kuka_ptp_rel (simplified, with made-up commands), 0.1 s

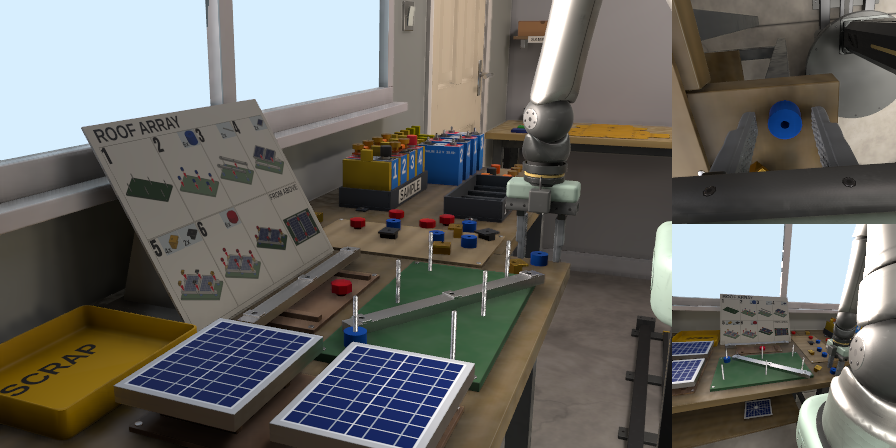R joints 115 27 -6 139 11 14 -131, -129 -284 840, 0 0 -100, 0 100 0, 46. Torso joints 532. Base. Camera 1061 -124 1197, -88 -39 -26, -41 91 -1

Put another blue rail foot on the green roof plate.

PTP_REL {A1 -0.21, A2 -0.08, A3 -0.08, A4 0.33, A5 0.00, A6 -0.73, A7 0.12}
GRIP(6.2)
